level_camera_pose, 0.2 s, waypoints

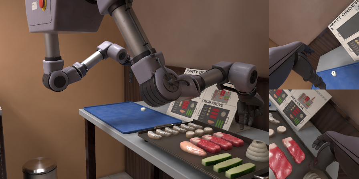R 412 296 948, 0 100 0, 63 0 77, 48, tips 15 15 124, 23 78 125, 5 78 126, -11 40 66, -27 37 59. L 11 173 1445, 13 88 46, -53 45 -72, 96, tips 15 12 123, 26 -105 124, 5 -106 125, -16 -106 122, -40 -102 103. Base. Camera 1261, 0 17 98, 100 0 0
R603574487500600500563500577048t500500500i500500500m500500500r500500500l500500500 L503543611513588546447545428096t500500500i500500500m500500500r500500500l500500500 B500500500

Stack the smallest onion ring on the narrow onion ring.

R603574487500600500564500577048 L503543612513588546447545429096 B506543552
